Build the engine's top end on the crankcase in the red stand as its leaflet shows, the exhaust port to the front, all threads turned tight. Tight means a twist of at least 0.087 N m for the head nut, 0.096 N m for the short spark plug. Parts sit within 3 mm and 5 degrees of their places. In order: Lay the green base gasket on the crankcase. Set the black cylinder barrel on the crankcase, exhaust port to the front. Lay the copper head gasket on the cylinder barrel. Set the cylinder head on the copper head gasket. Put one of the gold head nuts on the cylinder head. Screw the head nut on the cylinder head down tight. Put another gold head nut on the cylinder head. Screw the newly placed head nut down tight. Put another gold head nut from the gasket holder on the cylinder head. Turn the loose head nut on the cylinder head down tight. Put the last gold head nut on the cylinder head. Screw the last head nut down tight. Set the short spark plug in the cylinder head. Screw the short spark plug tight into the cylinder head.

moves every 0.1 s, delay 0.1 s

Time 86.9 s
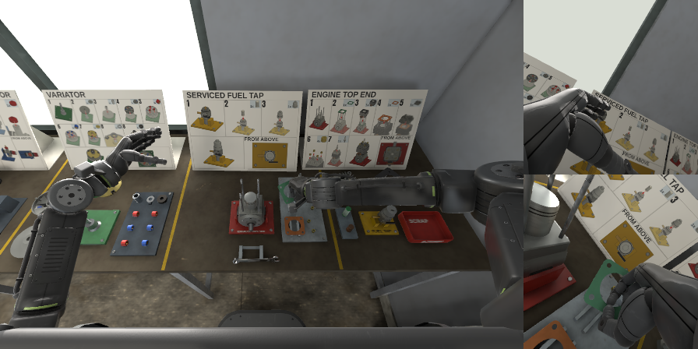C553 R526647337499600501465499594000t515532589i516544590m505538554r492535548l482535543e600571293 L436595343590522538535517408081t513510603i518411604m503411605r489410602l476412586e405615234 E500553

R497475500500473501500
R497475500500473501500t500502500
R497475500500473501500i501497499e499461507
R497475500501474501500
R497475500501474501500t501502500i501496498e492457509 Le500500501
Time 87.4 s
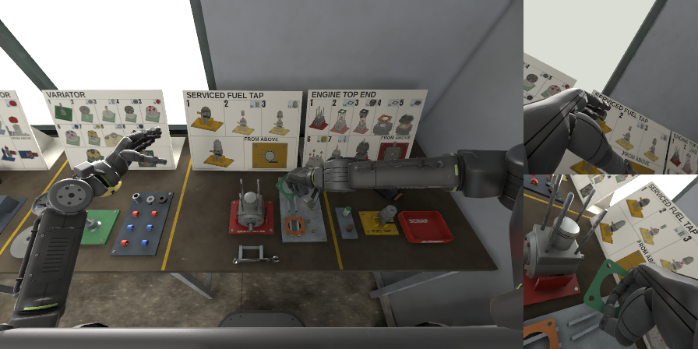C553 R525637337498600501432498573000t515533589i516543591m505538554r492535548l482535543e603557294 L436595343590522538535517408081t513510603i518411604m503411605r489410602l476412586e405615234 E500553

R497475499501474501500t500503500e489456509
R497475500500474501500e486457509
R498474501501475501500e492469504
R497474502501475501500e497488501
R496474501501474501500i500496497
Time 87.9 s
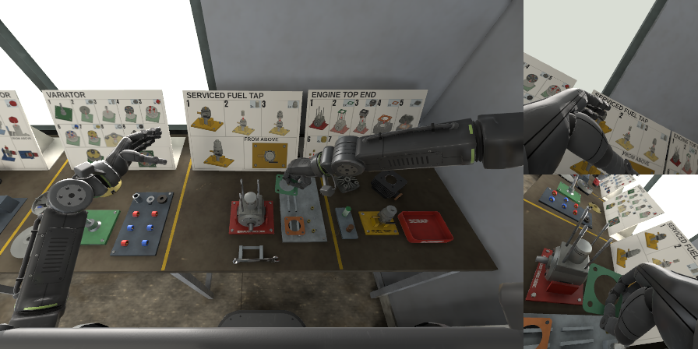C553 R524629337497600500413497549000t514534589i517543592m505538554r492535548l482535543e600544296 L436595343590522538535517408081t513510603i518411604m503411605r489410602l476412586e405615234 E500553

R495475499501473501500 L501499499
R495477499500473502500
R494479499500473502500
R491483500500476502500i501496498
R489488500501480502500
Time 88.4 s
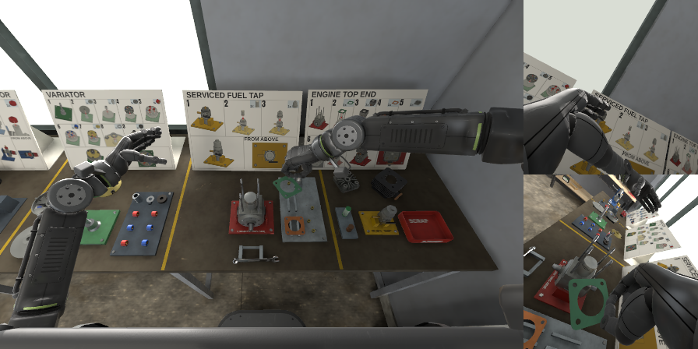C553 R522620338496600500402496517000t514534589i516542591m505538554r492535548l482535543e601548295 L436594343590522538535517408081t513510603i518411604m503411605r489410602l476412586e405615234 E500553

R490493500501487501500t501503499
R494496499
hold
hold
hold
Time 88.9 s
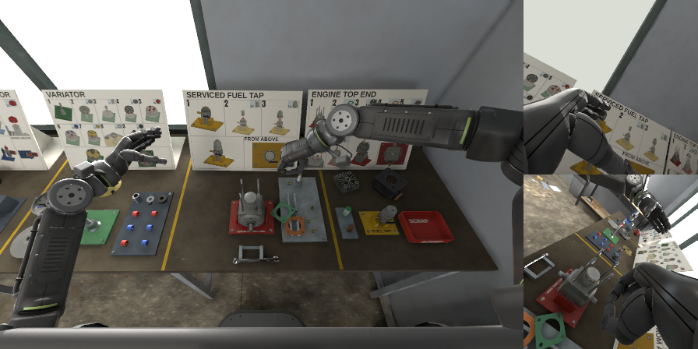C553 R519617338495600500400495499000t514534590i517542591m505538554r492535548l482535543e599551297 L436594343590522538535517408081t513510603i518411604m503411605r489410602l476412586e405615234 E500553

R503496498500506500500t501501500i500498499m500500501l500500501
R506494497500512500500t500497501i499503500m500499503r500500502l501499502
R510498496500518499500t500491501i498511500m500499506r500499505l500499502
R513505496499522499500t500489502i498514500m500499506r500499504l500499505
R513514496499525499500t500491501m500500504l500499504
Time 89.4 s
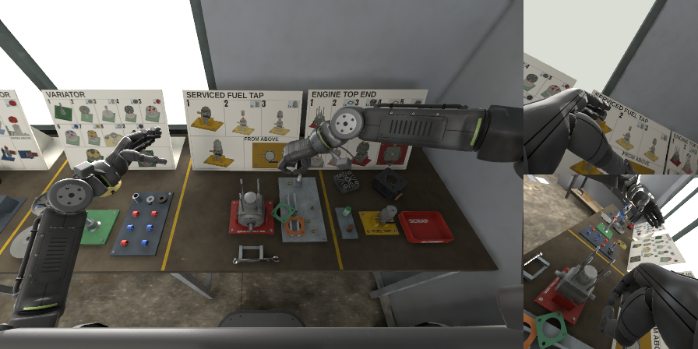C553 R521616338495600501401495514005t514526591i515552592m505536559r492534552l482534546e602548294 L436594343590522538535517408081t513510603i518411604m503411605r489410602l476412586e405615234 E500553

R512520496499526499500t500496500r500500502l500499503
R510523496500526500500m500500502e501491498
R509524496500526500500r500500502l500500501e501499499
R508524495499525500500e506513496
R508524495499525500500e508525495
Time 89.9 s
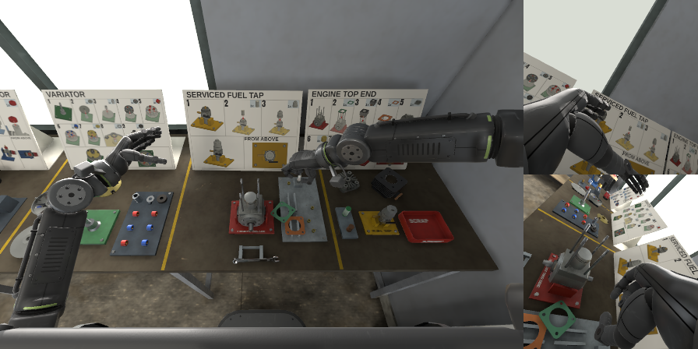C553 R525624337497600501410497544012t514522591i514557592m505536562r492534554l482533550e603545293 L436594343590522538535517408081t513510603i518411604m503411605r489410602l476412586e405615234 E500553

R508524496499526500500e510533491
R508525497500527500500e510537490
R509525498500527500500
R509525498501527499500
R509525497501527499500
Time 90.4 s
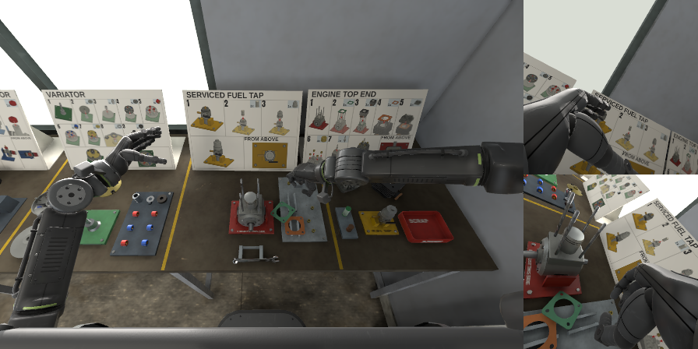C553 R528633336497600500430498571012t514522591i514557592m505536562r492534555l482533550e607556290 L436594343590522538535517408081t513510603i518411604m503411605r489410602l476412586e405615234 E500553

R509524497501527499500
R509524497500527500500
R509524497500526500500
R508524497500526500500
R508524497500526499500e491522501
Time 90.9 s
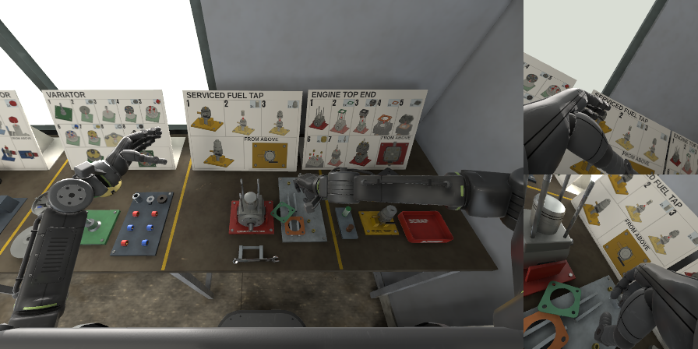C553 R532643335498600500459499591012t514522591i514557592m505536562r492534555l482533550e607568287 L436595343590522538535517408081t513510603i518411604m503411605r489410602l476412586e405615234 E500553

R507525497500526499500
R506526498500525499500
R503524498500523499500
R502520499500519499500
R501513499500513499500
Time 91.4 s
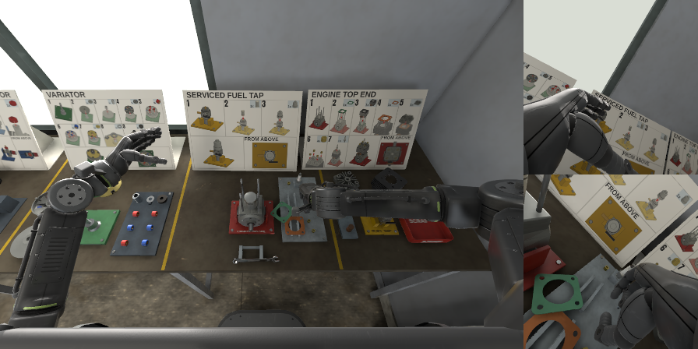C553 R534653335499600500490500600012t514522591i514557592m505536562r492534555l482533550e603577288 L436594343590522538535517408081t513510603i518411604m503411605r489410602l476412586e405615234 E500553

hold
hold
hold
hold
R491500488
R481500478
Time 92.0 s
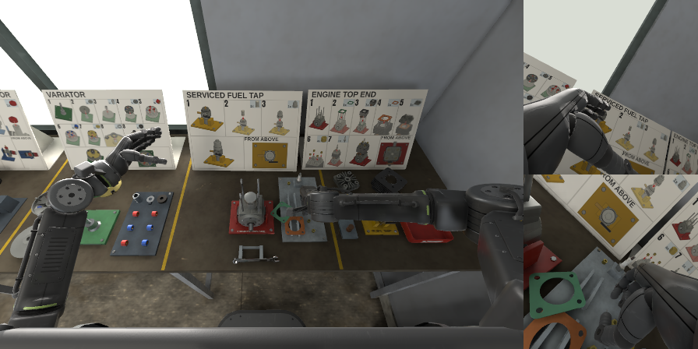C553 R534655334500600500499500600012t514522591i514557592m505536562r492534555l482533550e601581288 L436594343590522538535517408081t513510603i518411604m503411605r489410602l476412586e405615234 E500553

R474499471
R474499470
R482499478
Re493503504
R496500494
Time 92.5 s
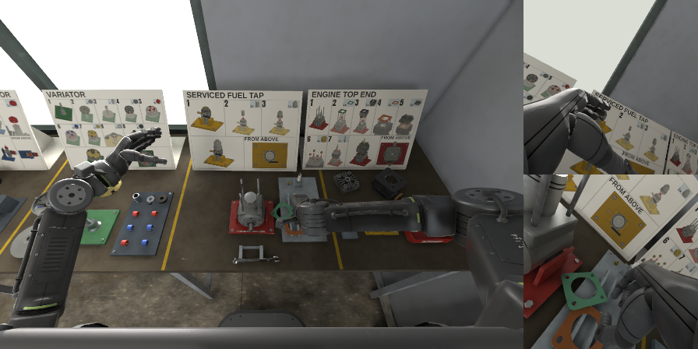C553 R526655325500600500499500600012t514522591i514557592m505536562r492534555l482533550e597585289 L436594343590522538535517408081t513510603i518411604m503411605r489410602l476412586e405615234 E500553

hold
hold
hold
R497501500500506498500
R491503500499512496500e478504514
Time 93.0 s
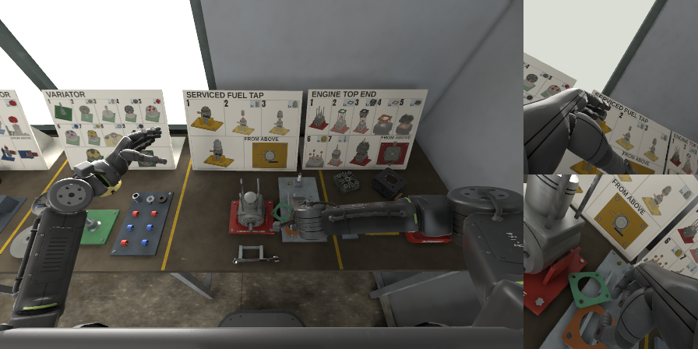C553 R525655325500600500499500600012t514522591i514557592m505536562r492534555l482533550e596585290 L436594343590522538535517408081t513510603i518411604m503411605r489410602l476412586e405615234 E500553

R486505499499517495500e454474542
R487506501499520493500e435450557
R490505505500522491500e423439558
R494504508501524490500e418443546
R494503508501525490500e419457531
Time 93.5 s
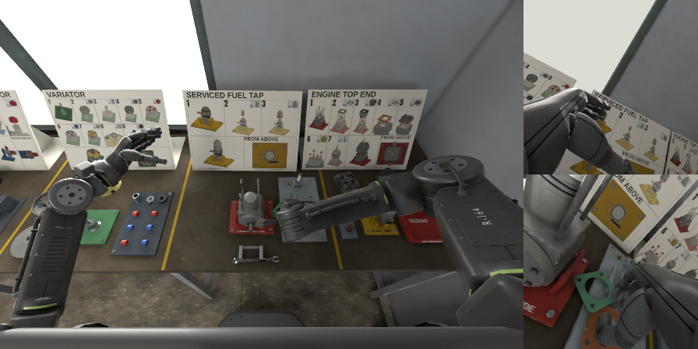C553 R520658325506600498521501598012t514522591i514557592m505536562r492534555l482533550e574572306 L436595343590522538535517408081t513510603i518411604m503411605r489410602l476412586e405615234 E500553

R492503507501526490500e424469519
R491503506501526490500e430479510
R490503505500525490500e436489503
R490503504500524491500e444493499
R491503503500522492500e451497496
